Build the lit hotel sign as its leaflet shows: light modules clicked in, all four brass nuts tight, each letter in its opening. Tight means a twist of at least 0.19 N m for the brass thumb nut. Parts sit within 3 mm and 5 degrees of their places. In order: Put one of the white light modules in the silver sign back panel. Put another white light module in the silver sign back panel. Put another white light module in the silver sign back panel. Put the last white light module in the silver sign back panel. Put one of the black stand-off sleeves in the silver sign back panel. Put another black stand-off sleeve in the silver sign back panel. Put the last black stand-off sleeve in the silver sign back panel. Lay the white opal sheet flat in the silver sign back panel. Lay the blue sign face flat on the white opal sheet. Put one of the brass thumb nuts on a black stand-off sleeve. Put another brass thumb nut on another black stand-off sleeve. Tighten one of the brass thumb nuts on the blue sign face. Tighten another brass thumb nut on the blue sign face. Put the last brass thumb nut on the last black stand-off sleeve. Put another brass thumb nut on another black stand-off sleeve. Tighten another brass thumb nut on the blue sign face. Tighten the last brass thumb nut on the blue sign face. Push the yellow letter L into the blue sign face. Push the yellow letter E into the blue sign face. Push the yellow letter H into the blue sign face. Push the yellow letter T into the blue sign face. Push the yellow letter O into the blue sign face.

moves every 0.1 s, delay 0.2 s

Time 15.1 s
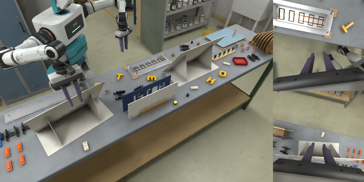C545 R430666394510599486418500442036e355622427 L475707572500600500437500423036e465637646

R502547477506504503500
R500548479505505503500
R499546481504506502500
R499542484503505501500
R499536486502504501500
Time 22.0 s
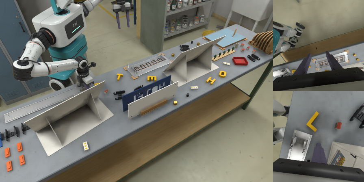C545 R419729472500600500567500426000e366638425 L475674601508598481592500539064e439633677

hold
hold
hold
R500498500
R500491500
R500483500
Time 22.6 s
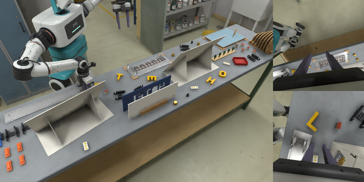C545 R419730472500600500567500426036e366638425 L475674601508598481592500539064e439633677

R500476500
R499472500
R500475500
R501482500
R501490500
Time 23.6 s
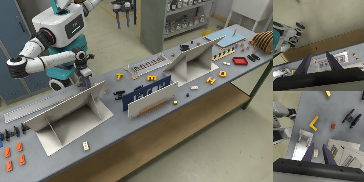C545 R419714472500600500567500426036e362634425 L475674601508598481592500539064e439633677

R482495486500499500500
R475503481
R472513478500499500500
R474522480500498500500
R484528487
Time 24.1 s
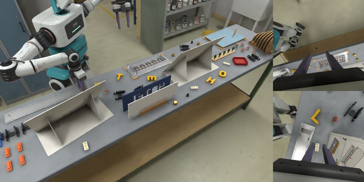C545 R410714466501600500568500427036e350638424 L475674601508598481592500539064e439633677

R494530495
R500526499
R500519501
R500511500
R498511499500500500464
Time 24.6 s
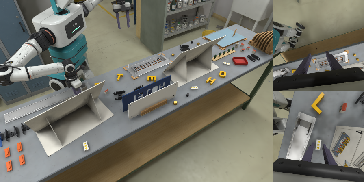C545 R405727461500600500569500428036e340645425 L475674601508598481592500539064e439633677

hold
R500499501
hold
hold
hold
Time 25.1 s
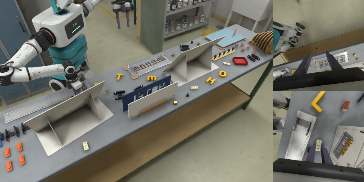C545 R404730461500600500569500428021e340645425 L475674601508598481592500539064e439633677

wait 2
R500492500
R500482500
R500474500
R500469500
R500467500
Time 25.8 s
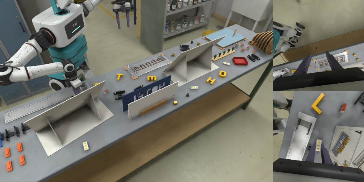C545 R404724461501600500569500428021e339645425 L475674601508598481592500539064e439633677

R500468500
R500473500
R500480500
R500489500
hold
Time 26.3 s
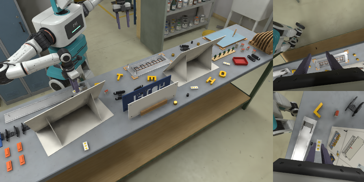C545 R404708461501600500569500428021e337643425 L475674601508598481592500539064e439633677

hold
hold
B498500497
B493500488
B486500474
L499499499 B479501461
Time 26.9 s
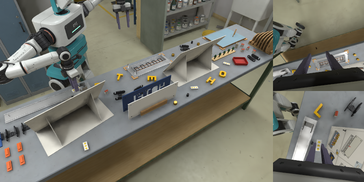C545 R403706461500600500569500427021e337643425 L475674600508598481593500538064e439633677

R498500500 B473501450
B468502440
R499499500500501500500 L500500500 B464502433
B461503428
B460503426
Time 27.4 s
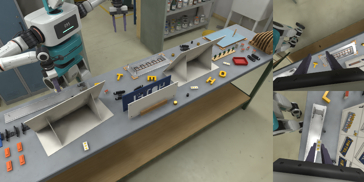C545 R372707461500600500555500416021e305643436 L467674585504598480598500521064e445633668

L500500500 B461503426
R500500500 B462502429
B465502434
B469502442
B475501452
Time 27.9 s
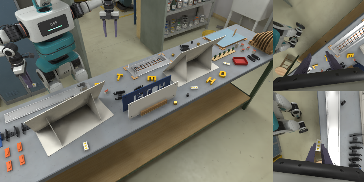C545 R324706472501600500529500404021e253643466 L450674565499598480600500493064e452633651

B481501464
L501500500 B488500477
R502500500 L501500501 B495500490
R502500499500499501500 B500500494
B504500488
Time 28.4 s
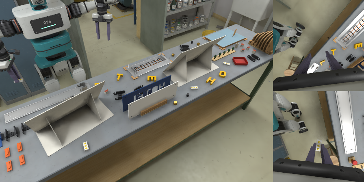C545 R302706483501600500515500401021e228643491 L440674557496598480598500479064e454633641

B507500478
R499501500 B510500468
B512499458
L500500499 B515499449
R499500500 B517499442
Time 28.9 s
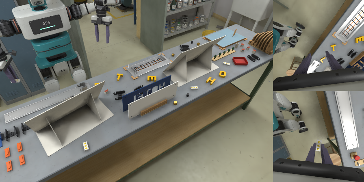C545 R296706482500600500508500400021e224643494 L439674546494598480596500472064e458633631

B519499436
R500500500500501500500 B521499431
B522499426
B523498423
L499500499 B524498421
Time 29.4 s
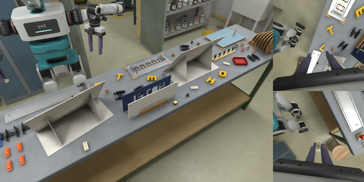C545 R276706483500600500484500401021e209643512 L431674511490598482587500450064e469633591

B524498419
B524498419
B524498421
B523499425
B521499429
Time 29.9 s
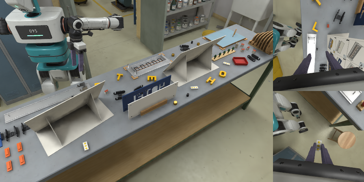C545 R253706491500600500455500411021e197643539 L408674471485598486567500426064e469633536

L501500501 B520499433
B518499439
B516499446
B514499455
B511499463
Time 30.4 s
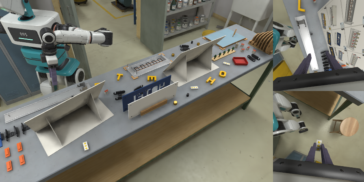C545 R235707503500600500434500425021e194643564 L381674445482598491547500412064e455633491

B508500472
L501500501 B505500482
R501499499500499500500 L502500501 B502500492
hold
hold
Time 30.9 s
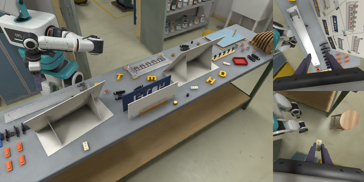C545 R229706510500600500426500433021e195643576 L367674436481598493537500407064e445633470

hold
hold
R508500493500501500500 L506496494498495500472
R518500485500502500500 L512492487496489500500
R528500477500503500500 L518489480494484500500
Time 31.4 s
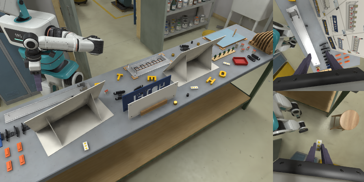C545 R229706509500600500426500433021e195643576 L368674435481598492537500407064e445633470

R534500471500504500500 L523486475493480500500
R541500466500505500500 L527482472492476501500
R546500462499507499500e512476432 L531480469491474502500
R548500459499508499500 L534479467491472503500
R549499459499508499500 L535480467492472504500
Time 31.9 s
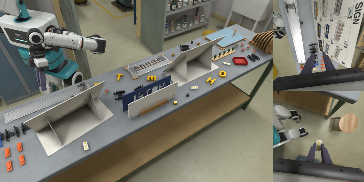C545 R247706494499600501421500438021e194634550 L379666423486595474568490427036e447635474

R549500459499508499500 L534481467492472504500
R549500459499509499500 L535482467493471505500
R549500459499509499500e542492448 L536484467495472506500
R549499458499508500500e544493454 L536489467496473507500
R548499458499508500500 L536496466498473507500
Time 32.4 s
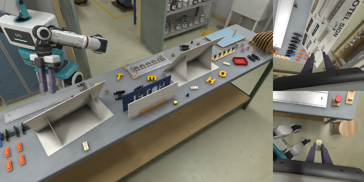C545 R274707472500600501412500452021e209626514 L398656405497590456596491474036e449635476

R547500459499507499500 L535505466501475508500e495494494
R542500463499506499500 L531517468505479507500
R536499468498505500500 L528528472507483505500
R528499474498504500500 L523540477510488504500
R521500480 L519546482512491503500
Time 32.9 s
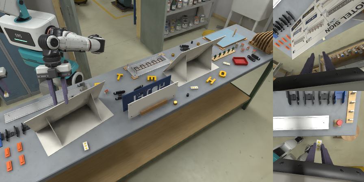C545 R299707452500600501407500464021e235626492 L417658387504592460598504519036e446633473

R511500489499501499500 L515549485513494503500
L513550488513496502500
R499499499 L511551490513497502500
L509551492512498502500
L507547493509498502500
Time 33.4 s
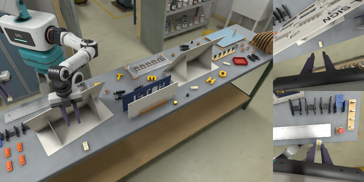C545 R307707445500600500406500467021e246627487 L427684379503599484594503534036e438634463

L506540494507498501500
L505531496505498501500
L503524497503499500500
L502513498
hold
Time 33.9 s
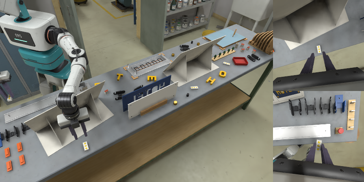C545 R307706445500600500406500466021e245627487 L430705376500600500592500538036e425640451

hold
hold
hold
Le499494499
hold
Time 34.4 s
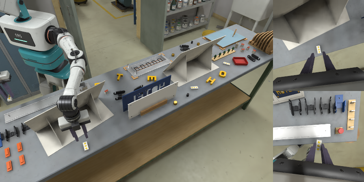C545 R307706445500600500406500466021e245627487 L431708375500600500592500538036e424641450

Le498491499
hold
R500500500 Le498492499
Le497490499
hold
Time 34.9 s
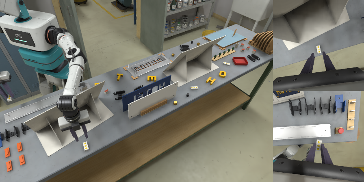C545 R307706445500600500406500466021e245627487 L431708375500600500592500538036e423638450

Le497493499
hold
hold
hold
L501509500500499500500
